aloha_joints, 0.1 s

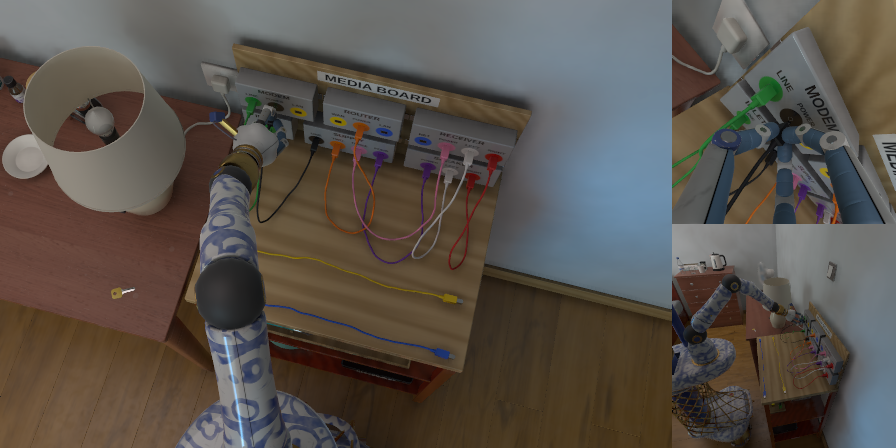R joints -15 42 2 95 60 -23 17, 748 111 956, 83 -10 -55, 14 -92 37, 7, tips 0 -15 146, 6 3 142, -11 8 146. Torso joints 522. Base. Camera 92 -105 2248, 33 4 -94, 12 -99 0
[-0.254, 0.736, 0.032, 1.659, 1.050, -0.399, 0.305, 0.05, 0.000, -0.015, 0.146, 0.006, 0.003, 0.142, -0.011, 0.008, 0.146, 0.522, 0.000, 0.000, 0.000]

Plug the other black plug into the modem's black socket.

[-0.256, 0.751, 0.023, 1.631, 1.067, -0.386, 0.286, 0.00, 0.000, -0.009, 0.143, 0.006, 0.003, 0.142, -0.006, 0.001, 0.142, 0.522, 0.000, 0.000, 0.000]
